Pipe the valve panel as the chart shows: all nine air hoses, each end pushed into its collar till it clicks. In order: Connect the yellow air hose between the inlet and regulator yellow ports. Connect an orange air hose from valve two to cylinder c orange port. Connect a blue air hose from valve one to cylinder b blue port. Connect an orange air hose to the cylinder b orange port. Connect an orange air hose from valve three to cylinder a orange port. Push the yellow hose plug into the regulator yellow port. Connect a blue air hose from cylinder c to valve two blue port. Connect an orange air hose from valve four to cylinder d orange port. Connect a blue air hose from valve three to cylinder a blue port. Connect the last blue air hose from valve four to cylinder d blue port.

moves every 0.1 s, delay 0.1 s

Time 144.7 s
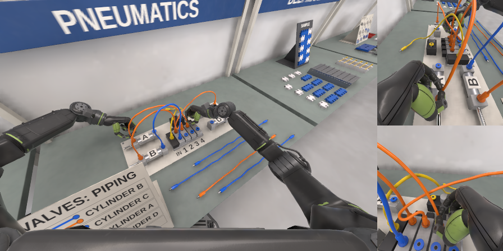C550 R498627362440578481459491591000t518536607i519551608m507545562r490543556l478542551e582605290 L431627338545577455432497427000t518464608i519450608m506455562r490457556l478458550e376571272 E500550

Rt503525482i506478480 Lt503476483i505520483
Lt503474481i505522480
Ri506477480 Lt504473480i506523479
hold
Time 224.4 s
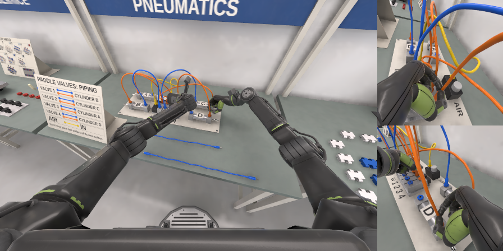C551 R530627382444581481462495592000t518536607i519550608m507545563r490543555l478542550e586593296 L481624408517561578598497481000t518464607i519450609m506455562r490457556l478458551e450591306 E500550

L499503498e503496502
L499505498e502495502
L498506499e503496502
Le504499500
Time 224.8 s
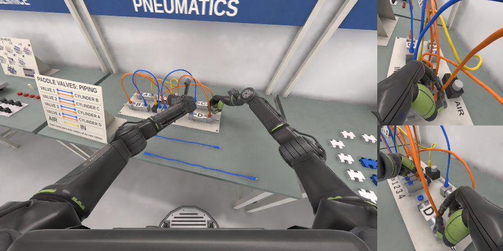C551 R530627382444581481462495592000t518536607i519550608m507545563r490543555l478542550e586593296 L481626408517560578598497481000t518464607i519450609m506455562r490457556l478458551e450589306 E500550

Lt501485492i503514490
L498501498499500500500t502483490i504516488
Lt502480488i504517486
Lt503478486i505519484
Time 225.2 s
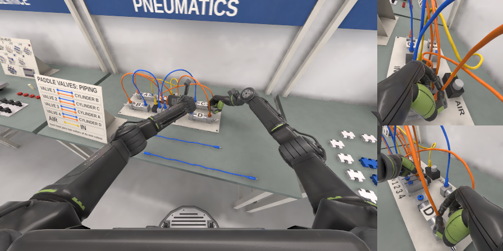C550 R530627382444581481462495592000t518536607i519550608m507545563r490543555l478542550e586593297 L481626408517561578598497481000t518464607i519450608m506455562r490457556l478458551e450589307 E500550

L498502498499500500500t503475483i505522480
L498504496494500501500t504475482i506522479e505493503
L497506495488500502500e508487505
L497506497485500503500e514482506
L498508498485500503500e519482504
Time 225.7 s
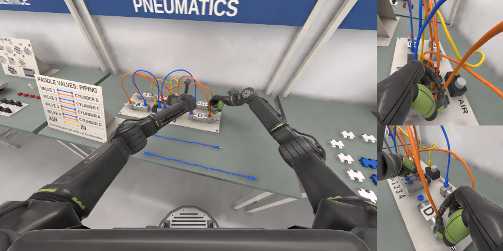C550 R530628382444581481462495592000t518536607i519550608m507545563r490543555l478542550e586593297 L480628407516569571598497481000t518464607i519450608m506455562r490457556l478458551e452585308 E500550

L498510497490500502500i506522480e516489502
L498512496e510496500
L497511497
hold
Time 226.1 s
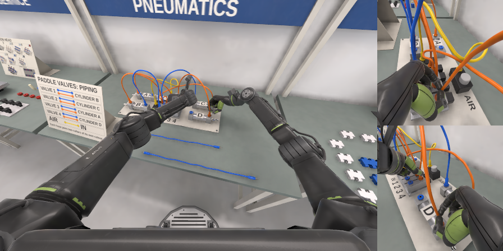C550 R530628383444581481462495592000t518536607i519550609m507545563r490543555l478542550e586593297 L480629407515576563598497481000t518464606i519450608m506455562r490457556l478458551e455581310 E500550

Lt503475483
hold
L498507497
L498500498
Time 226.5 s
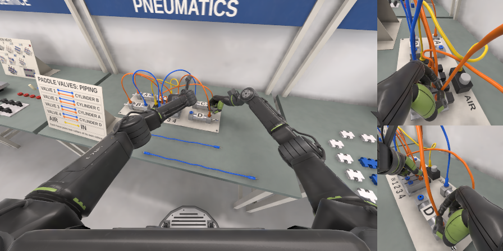C550 R530628383444581481462495592000t518536607i519550609m507545563r490543555l478542550e586593297 L480629407515576563598497481000t518464606i519450608m506455562r490457556l478458551e455581310 E500550

L498494499e501492503
L498493499
hold
hold
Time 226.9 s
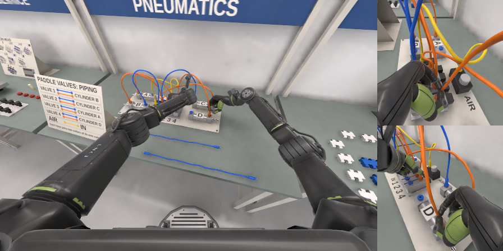C551 R530627382444581481462495592000t518536607i519550608m507545563r490543555l478542550e586593296 L480628407515577562598497481000t518464607i519450608m506455562r490457556l478458551e454579310 E500550

hold
R500497499t503523484i505480482m500500501r500500501l500499501 L498496497t503477484i505520482m500501501r500501501
R502496500t501513491i502491491m500500502r500499502l501498504 L498494495t501487491i502508491m500502504r500502503l501502503
R507494502t500500499i500506498m500500506r500498506l501497507 L497489490t500500498i499493498m500500506r500501505l501502506
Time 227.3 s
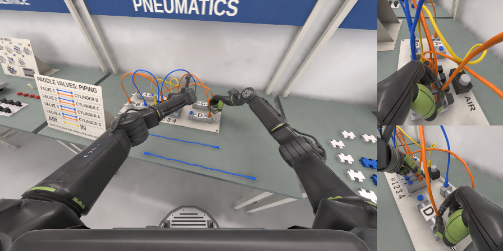C551 R530627382444581481462495592000t518536607i519550609m507545563r490543556l478542551e586593296 L480628406515577562598497481000t518464607i519450608m506455563r490457556l478458551e453579310 E500550

R514490504t499495500i498512499m500499506r500498509l500498505 L496483484t500505499i498488499m500501507r500502506l501502507
R520483507t499494500i498512499m500500506 L494474477t501506500i498488499m500500505r500501504
R524480507t499495500i498508501m500500505l500500502 L493472470i499492501m500500503r500500502l501501503
R524470509m500500502r500500502 L492469468499501500500i500498501m500500502r500500502l500500501
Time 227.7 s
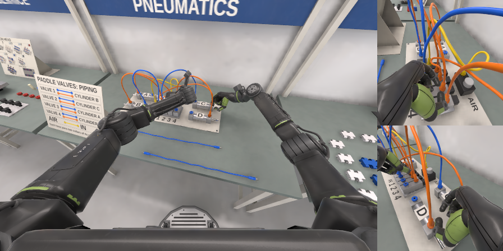C550 R537623385444581482462495592007t517531607i518562607m507544570r490541565l478539556e587590298 L479620400514576563598497481006t518468606i518438607m506456570r490459563l479461558e444579311 E500550

R522462508500501498500i500500501m500500502 L490468468498502501500m500500502r500500502l500500501e470489501
R513459501501502495500i500499500m500500502l500500502 L484471472494506501500i500501500m500500502r500500502e467488499
R504462494502503491500 L477477476490510502500m500500503r500500502e463488496
R497471490503504489500m500499501 L473482481488513503500m500500502
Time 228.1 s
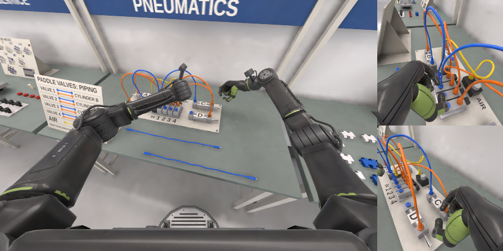C551 R545608387448584483464496593008t517531606i518563608m507544573r490541566l478539559e590582300 L474607387517580558597497475008t518469606i518437608m506456573r490459565l478461559e429576311 E500550

R494480488503504488500m500499501 L472486485488514504500
R493487488503504488500l501500500 L473490489488514504500
R493489489503504489500 L474491491488514505500
R493492488502504489500 L474491491488514505500
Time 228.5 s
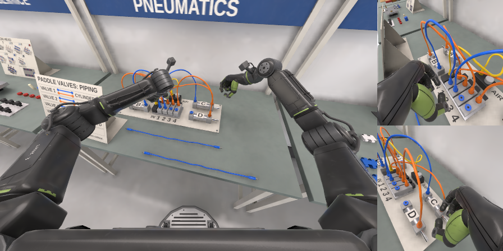C550 R543600383464593491470498595008t517531606i518563608m507543574r490541566l479539559e597577298 L462602381522590537589496455007t518469606i518437608m506457574r490459566l478461560e412570307 E500550

R492493487502504489500 L474491491489514506500
R492493487502504488500 L474492492490514506500
R492494488502504488500 L475493492490513506500e484488493
R493496489501503489500 L477493493491512506500e487487494
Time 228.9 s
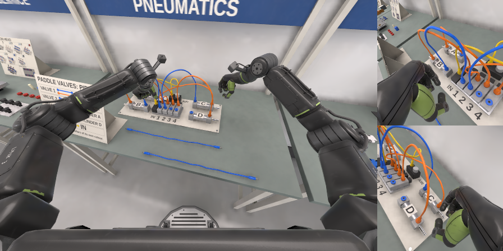C550 R541598379480598495476500597008t517531606i518563608m507543574r490541566l479539559e598574298 L451599377520596517578495438007t518469606i518437608m506457574r490459566l478461560e403565303 E500550

R494497490501503491500 L480494494493511506500
R495498492501502493500 L484495495494509506500
R497498494500502495500 L489496496496507504500
R499498496500501497500 L494498498498503502500
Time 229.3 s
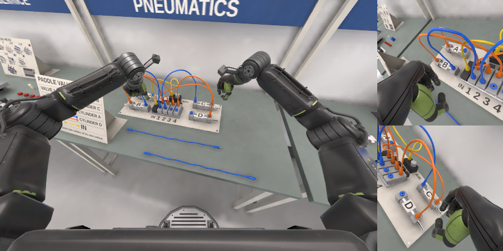C550 R539597376490599497480501598008t517531606i518563608m507543574r490541566l479539559e597573299 L444597375514599506569495428007t518469606i518437608m506457574r490459566l478461560e399562301 E500550

hold
hold
R500499499
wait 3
L501499499
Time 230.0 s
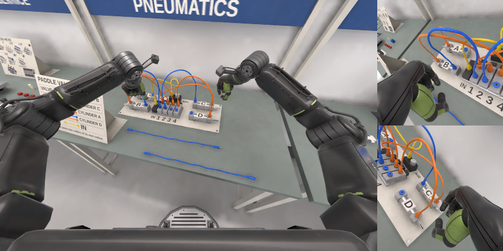C550 R539597376492600497480501598008t517531606i518563608m507543574r490541566l479539559e597573300 L443597375514599506569495428007t518469606i518437608m506457574r490459566l478461560e399562301 E500550

hold
hold
hold
B497503496
B490513484
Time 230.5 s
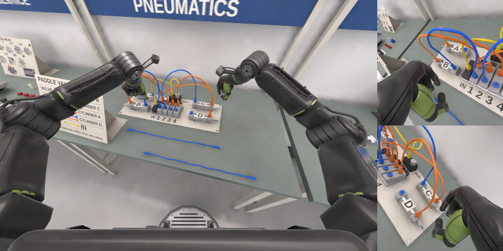C550 R539597376491600497480501598008t517531606i518563608m507543574r490541566l479539559e597573299 L443597375514599506569495428007t518469606i518437608m506457574r490459566l478461560e399562301 E500550

B481526468
B474536455
B471540451
L496498497500500500500 B473537455
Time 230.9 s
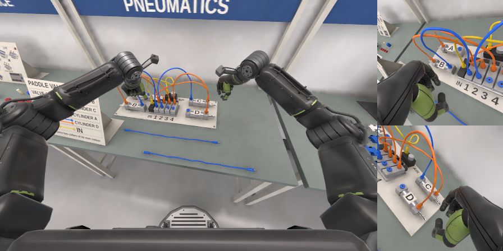C551 R538597375491600497480501598007t517531606i518563608m507543574r490541566l479539559e595572295 L442597374513599506569495428007t518469606i518437608m506457574r490459566l478461560e396562299 E500550

L501500501 B479528466
R504503505 B489514481
hold
hold
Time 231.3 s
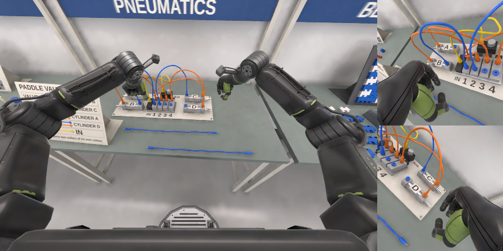C550 R540596377492600497480501598008t517531606i518563608m507543574r490541566l479539559e599573302 L445597376514599506569494428007t518469606i518437608m506457574r490459566l478461560e403562304 E500550

hold
hold
hold
hold
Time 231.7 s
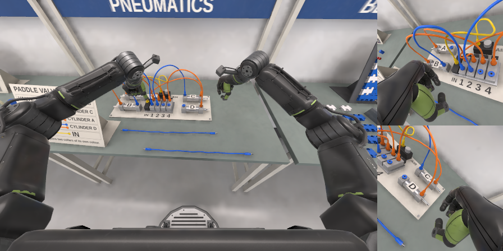C551 R539597375491600497480502598008t517531606i518563608m507543574r490541566l479539559e596572299 L443597374513599505569495428007t518469606i518437608m506457574r490459566l478461560e398562300 E500550

hold
L501500501
hold
hold
